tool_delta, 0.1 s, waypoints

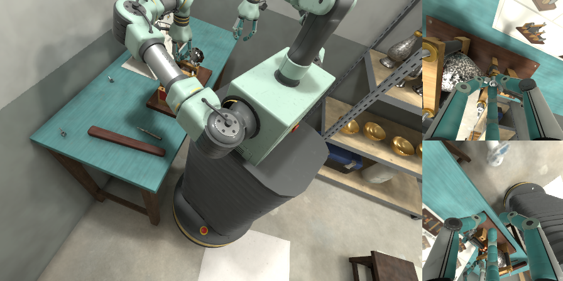R 230 491 912, 0 100 0, 10 0 -100, 28, tips 0 -22 147, 19 11 147, -19 11 147. L -38 570 798, 0 100 0, -54 0 84, 10, tips 0 15 146, 6 -10 147, -10 -6 144. Base. Camera 1522, 15 83 54, 98 -18 0

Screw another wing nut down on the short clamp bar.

R500500500500500500500t500500499i499499500m500500500 L499502499499500598491t500487494i484517487m513508492 B500500500
